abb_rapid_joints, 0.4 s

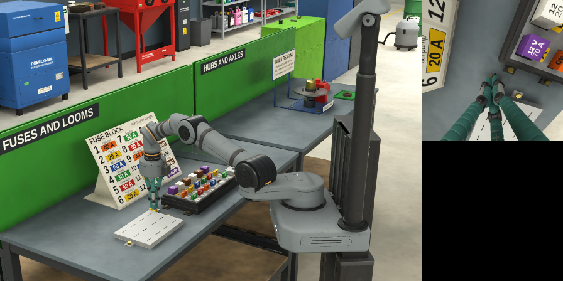R joints -5 52 67 48 -21 76 172, 562 -348 840, 0 1 -100, -87 -49 -1, 2. Torso joints 748. Base. Camera 426 1730 1875, -4 -94 -35, -100 4 0
MoveAbsJ [-5.3,52.0,67.3,48.4,-20.7,76.3,172.4], vmax, fine, tool0;
g_MoveTo 1.8;
Set_torso [748.3];
Set_base [0.0,0.0,0.0];

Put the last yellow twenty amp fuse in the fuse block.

MoveAbsJ [-4.5,50.6,66.1,47.0,-22.3,79.3,161.8], vmax, fine, tool0;
g_MoveTo 42.0;
Set_torso [746.2];
Set_base [-0.1,0.0,0.0];
